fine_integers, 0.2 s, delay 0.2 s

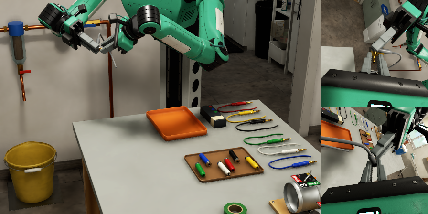R 725 186 1188, -1 93 -38, 42 35 84, 12. L 713 218 1192, 6 -82 -57, -72 -43 54, 15. Camera 2023 1329 1752, -75 -51 -41, -56 83 0
72532,18636,118828,-5197,-23631,-15836,1217,71268,21802,119243,20581,-8417,5248,1545

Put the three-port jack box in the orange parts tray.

72527,18633,118816,-5205,-23604,-15874,0,71160,22857,119991,20573,-8423,5279,1582
